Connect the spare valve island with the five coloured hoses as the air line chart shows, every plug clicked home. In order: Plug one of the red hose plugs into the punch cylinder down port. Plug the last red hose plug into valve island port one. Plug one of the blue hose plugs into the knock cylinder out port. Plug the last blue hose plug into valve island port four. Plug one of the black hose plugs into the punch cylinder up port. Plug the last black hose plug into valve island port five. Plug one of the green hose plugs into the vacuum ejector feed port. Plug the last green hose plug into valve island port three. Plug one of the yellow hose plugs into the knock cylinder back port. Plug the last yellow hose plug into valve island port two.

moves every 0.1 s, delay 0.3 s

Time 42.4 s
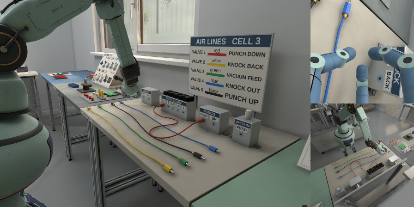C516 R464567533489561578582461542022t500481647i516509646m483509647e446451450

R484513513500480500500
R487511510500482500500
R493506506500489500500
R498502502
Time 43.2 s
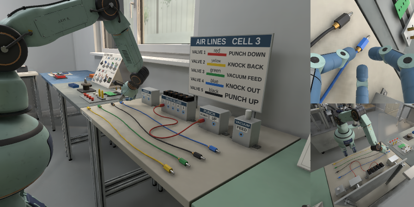C516 R452574541457562566556461573022t500481647i516509646m483509647e449466457

R492505519500498500500
R493507518500498499500
R494509514501498499500
R495512510501498500500
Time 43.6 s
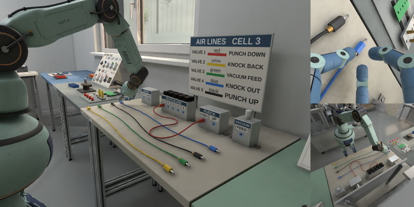C516 R450575546456562565555461574022t500481647i516509646m483509647e448467459

R497511506
R499509503
R500504501
hold
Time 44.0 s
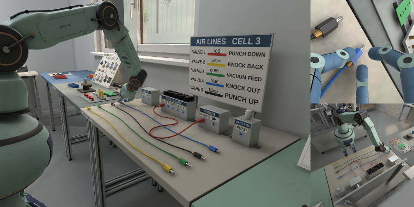C516 R448579551454561564552460576022t500481647i516509646m483509647e447474462

hold
Rt500515498i497499500m511494498
hold
Rm512493497
Rt500511497m512492495
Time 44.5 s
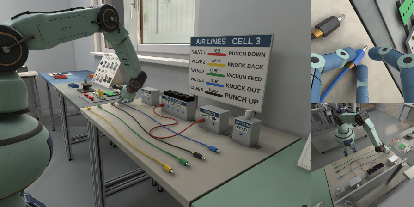C516 R448581552454561564552460575022t500481647i516509646m483509647e447476463

Rt500514495m513489494
Rt500517492
Rt500518490
Rt500517488
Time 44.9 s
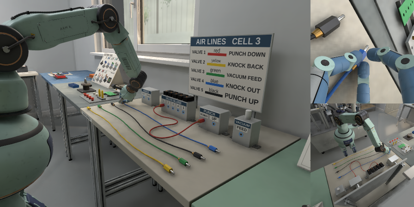C516 R448581552454561564552460575009t500492647i514508646m489509648e447476463

Rt500516487
hold
hold
hold
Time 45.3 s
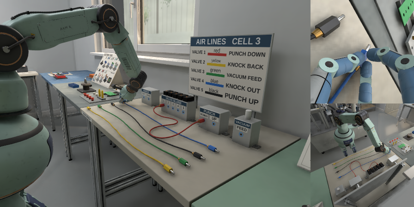C516 R448581552454561564552460575008t500496646i514508646m491513649e447476463

R501497500
R502493499500501500500
R502492499500508500500
R502492499500515500500
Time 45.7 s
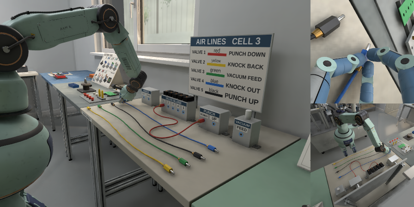C516 R448581552454561564552460575008t500496644i514508646m493515649e447476463

R501491499499518500500
R502492498499518500500
R503493498499519499500
R503493498500519499500
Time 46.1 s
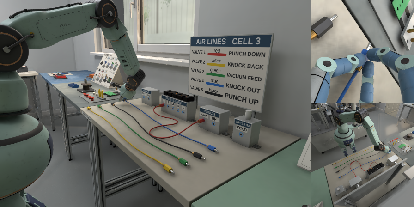C516 R449578551462561569561460569008t500497644i514508646m493515648e445470462

R503494497500519500500
R505495497499519500500
R506496497499518499500
R506497496500518499500
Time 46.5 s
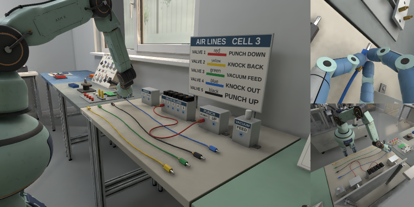C516 R451574551483562577577460550008t500497644i514508646m494515648e440462461

R506499496500519500500
R506499496500519500500
R506499497499519499500
R507499497499519499500
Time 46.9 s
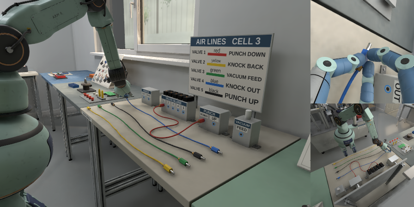C516 R453573549504562578588460527008t500497644i514508646m494515648e435457461

R507500498500519500500
R507500499500519500500
R507501499499519499500
R507501500499519499500
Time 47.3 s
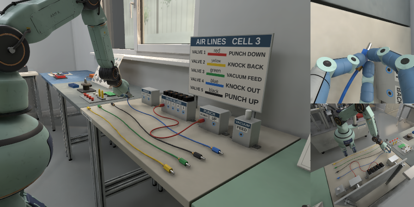C516 R457572548526563573592460502007t500497644i514508646m494515648e430455463

R507500501500520499500
R508500502500520499500
R508501503500519499500
R508501503500519499500
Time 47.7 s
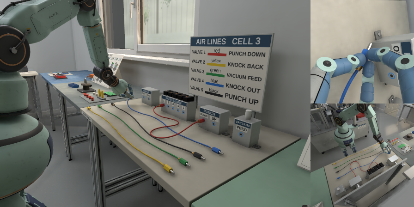C516 R460573547545564563589460477007t500497644i514508646m494515648e425456466

R508500503500519500500
R507501504499519500500
R507500504499519499500
R507501504500518499500
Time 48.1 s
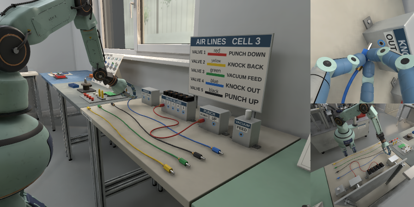C516 R464573547561563548578459453007t500497644i514508646m494515648e420460470

R504501502500511500500
hold
hold
hold
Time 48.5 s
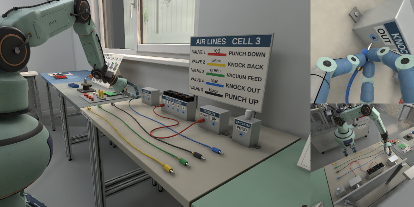C516 R468573549572563528562459433007t500497644i514508646m494515648e416467474

hold
hold
R502500502499501501500
R504500504498501502500
R505501505498501503500
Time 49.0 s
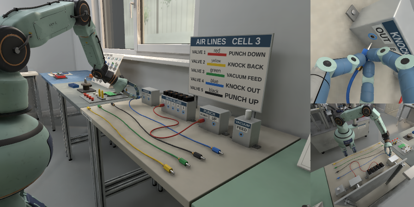C516 R468574549573563526560459431007t500497644i514508646m494515648e416468475

R506500504499501503500
R505500503499500502500
R504500503
R504500503
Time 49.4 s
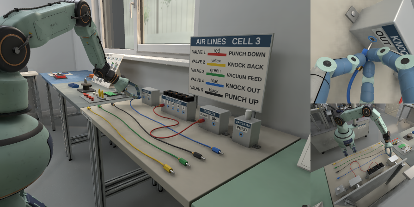C516 R469574550571566524560459432007t500497644i514508646m494515648e417469475

R504500503
R504500503
R505500503
R506500504
